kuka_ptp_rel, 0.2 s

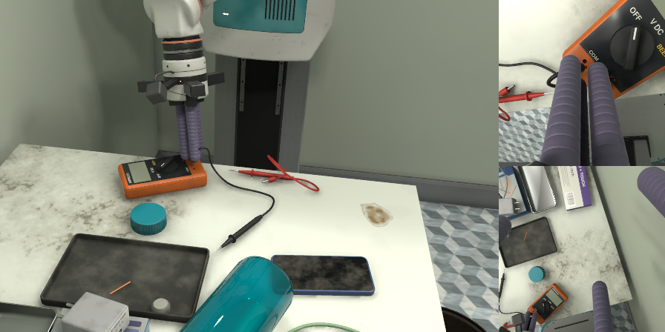R joints 170 -15 -25 94 45 -57 138, 664 -338 408, 58 -9 -81, 35 -87 34, 116. L joints 133 -1 56 110 -51 -70 109, 495 -66 56, 29 15 -95, -5 -98 -17, 10. Torso joints 567. Camera 1273 95 579, -82 -7 -57, -12 99 5

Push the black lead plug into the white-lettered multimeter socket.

R: PTP_REL {A1 0.14, A2 0.03, A3 0.00, A4 0.19, A5 0.00, A6 0.09, A7 -0.13}
L: PTP_REL {A1 -1.57, A2 2.35, A3 0.35, A4 -0.94, A5 2.35, A6 0.30, A7 -3.25}
L: GRIP(0.0)
